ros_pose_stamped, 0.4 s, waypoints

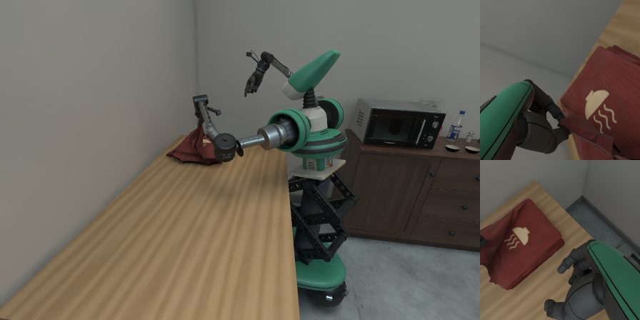R 462 36 1166, -22 64 -73, 76 -36 -54, 27, tips 15 18 124, 15 76 125, 6 43 74, -10 40 66, -21 39 59. L 594 284 994, 40 5 -91, -45 88 -15, 0, tips 16 -39 123, 17 -55 124, 7 -45 63, -10 -43 56, -22 -42 51. Base. Camera -498 1199 1434, 59 -69 -42, -75 -66 4
right_pose: {position: {x: 0.4618, y: 0.0356, z: 1.1663}, orientation: {x: -0.821, y: -0.439, z: -0.059, w: 0.360}}
right_gripper: {position: 0.0272}
right_thumb: {thumb_x: 0.0148, thumb_y: 0.0177, thumb_z: 0.1241}
right_index: {index_x: 0.0152, index_y: 0.0765, index_z: 0.1254}
right_middle: {middle_x: 0.0064, middle_y: 0.0433, middle_z: 0.0740}
right_ring: {ring_x: -0.0101, ring_y: 0.0402, ring_z: 0.0656}
right_little: {little_x: -0.0213, little_y: 0.0387, little_z: 0.0594}
left_pose: {position: {x: 0.5936, y: 0.2842, z: 0.9939}, orientation: {x: -0.242, y: 0.948, z: -0.025, w: 0.207}}
left_gripper: {position: 0.0000}
left_thumb: {thumb_x: 0.0156, thumb_y: -0.0391, thumb_z: 0.1232}
left_index: {index_x: 0.0165, index_y: -0.0551, index_z: 0.1242}
left_middle: {middle_x: 0.0067, middle_y: -0.0450, middle_z: 0.0627}
left_ring: {ring_x: -0.0100, ring_y: -0.0432, ring_z: 0.0560}
left_little: {little_x: -0.0218, little_y: -0.0417, little_z: 0.0508}
base: {forward: 0.0000, left: 0.0000, turn_left: 0.000}

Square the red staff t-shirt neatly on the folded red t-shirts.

right_pose: {position: {x: 0.4617, y: 0.0357, z: 1.1663}, orientation: {x: -0.821, y: -0.439, z: -0.059, w: 0.360}}
right_thumb: {thumb_x: 0.0149, thumb_y: 0.0176, thumb_z: 0.1241}
right_middle: {middle_x: 0.0063, middle_y: 0.0433, middle_z: 0.0738}
right_ring: {ring_x: -0.0097, ring_y: 0.0401, ring_z: 0.0653}
right_little: {little_x: -0.0209, little_y: 0.0387, little_z: 0.0594}
left_pose: {position: {x: 0.5567, y: 0.2182, z: 0.9534}, orientation: {x: -0.198, y: 0.950, z: 0.105, w: 0.218}}
left_thumb: {thumb_x: 0.0161, thumb_y: -0.0503, thumb_z: 0.1191}
left_index: {index_x: 0.0183, index_y: -0.0446, index_z: 0.1203}
left_middle: {middle_x: 0.0066, middle_y: -0.0442, middle_z: 0.0632}
left_ring: {ring_x: -0.0102, ring_y: -0.0432, ring_z: 0.0556}
left_little: {little_x: -0.0214, little_y: -0.0417, little_z: 0.0508}
base: {forward: 0.0001, left: 0.0000, turn_left: 0.000}
